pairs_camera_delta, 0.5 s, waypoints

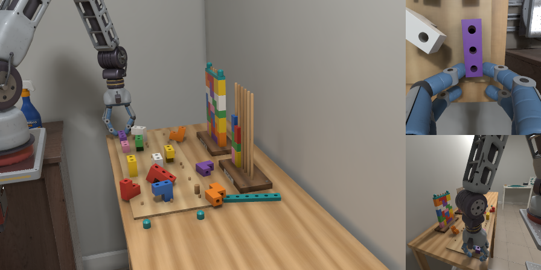R -288 -18 1555, 7 97 24, -96 12 -23, 18, tips 18 -16 147, 18 18 148, -18 25 147, -18 -26 147. Camera 1386, -4 -94 -35

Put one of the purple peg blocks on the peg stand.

position x=+1 y=-22 z=-10 grip=-15 thumb thumb_x=+0 thumb_y=+13 thumb_z=-6 index index_x=+0 index_y=-16 index_z=-6 middle middle_x=+0 middle_y=+0 middle_z=+0 ring ring_x=+0 ring_y=+0 ring_z=+0
